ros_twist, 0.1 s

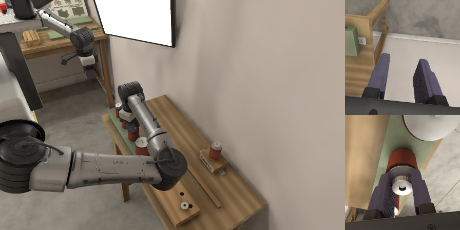R 411 -16 105, 0 0 -100, -87 -49 0, 26. L 349 310 189, 0 0 -100, 7 100 0, 35. Base. Camera 131 -699 842, 42 61 -67, 85 -53 6

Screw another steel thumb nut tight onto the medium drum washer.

right_twist: {linear: {x: 0.000, y: 0.000, z: 0.000}, angular: {x: 0.00, y: 0.00, z: -0.57}}
right_gripper: {position: 0.041}
left_twist: {linear: {x: 0.000, y: 0.000, z: 0.000}, angular: {x: 0.00, y: 0.00, z: 0.00}}
left_gripper: {position: 0.035}
cmd_vel: {linear: {x: 0.000, y: 0.000}, angular: {z: 0.00}}
